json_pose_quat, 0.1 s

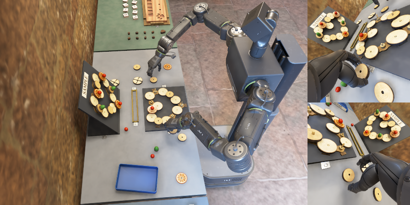R 500 -257 65, 0 0 -100, 81 59 0, 59, tips 13 3 104, 20 74 105, 5 75 105, -8 34 55, -18 33 49. L 436 159 64, 0 1 -100, -85 53 0, 41, tips 13 -11 105, 20 -64 105, 6 -65 105, -8 -34 50, -17 -33 46. Base. Camera 598 868 1259, -5 -60 -80, -100 7 1
{"right": {"position": [0.500, -0.257, 0.065], "rotation": [0.002, -0.454, -0.891, -0.002], "gripper": 0.059, "thumb": [0.013, 0.003, 0.104], "index": [0.020, 0.074, 0.105], "middle": [0.005, 0.075, 0.105], "ring": [-0.008, 0.034, 0.055], "little": [-0.018, 0.033, 0.049]}, "left": {"position": [0.436, 0.159, 0.064], "rotation": [0.001, -0.484, 0.875, 0.002], "gripper": 0.041, "thumb": [0.013, -0.011, 0.105], "index": [0.020, -0.064, 0.105], "middle": [0.006, -0.065, 0.105], "ring": [-0.008, -0.034, 0.050], "little": [-0.017, -0.033, 0.046]}, "base": [0.000, 0.000, 0.000]}

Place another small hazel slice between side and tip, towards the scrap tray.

{"right": {"position": [0.549, -0.313, 0.064], "rotation": [0.001, -0.477, -0.879, -0.002], "index": [0.020, 0.075, 0.105], "ring": [-0.008, 0.034, 0.056]}, "left": {"position": [0.427, 0.088, 0.065], "rotation": [-0.001, -0.445, 0.896, 0.001], "gripper": 0.026, "thumb": [0.014, -0.026, 0.103], "index": [0.019, -0.058, 0.105], "middle": [0.005, -0.057, 0.104], "ring": [-0.008, -0.034, 0.048], "little": [-0.017, -0.033, 0.045]}}
